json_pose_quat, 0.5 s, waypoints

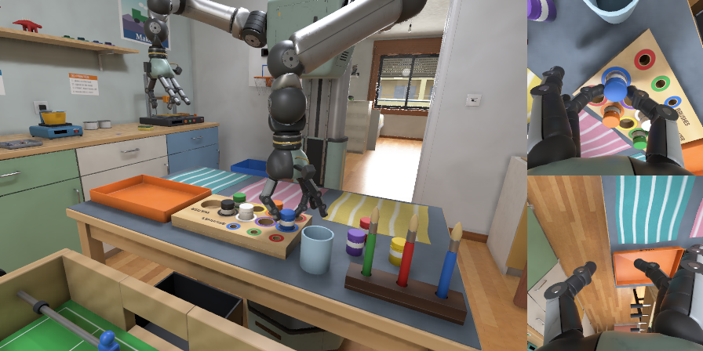R 479 -339 270, 1 1 -100, -15 99 1, 56, tips 0 -38 145, 23 99 132, 0 36 147, -23 99 132. L 582 252 63, -4 4 -100, 82 -57 -5, 28, tips 0 24 144, 23 -78 146, 0 -22 146, -23 -78 146. Base. Camera 1072 542 318, -77 -56 -29, -59 80 2
{"right": {"position": [0.479, -0.339, 0.270], "rotation": [0.004, -0.076, 0.997, 0.004], "gripper": 0.056, "thumb": [0.000, -0.038, 0.145], "index": [0.023, 0.099, 0.132], "middle": [0.000, 0.036, 0.147], "ring": [-0.023, 0.099, 0.132]}, "left": {"position": [0.582, 0.252, 0.063], "rotation": [0.025, -0.887, -0.461, 0.008], "gripper": 0.028, "thumb": [0.000, 0.024, 0.144], "index": [0.023, -0.078, 0.146], "middle": [0.000, -0.022, 0.146], "ring": [-0.023, -0.078, 0.146]}, "base": [0.000, 0.000, 0.000]}

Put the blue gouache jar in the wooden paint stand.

{"right": {"index": [0.023, 0.103, 0.128], "ring": [-0.023, 0.103, 0.128]}, "left": {"position": [0.581, 0.252, 0.054], "gripper": 0.014, "thumb": [0.000, 0.012, 0.141], "middle": [0.000, -0.004, 0.140]}}
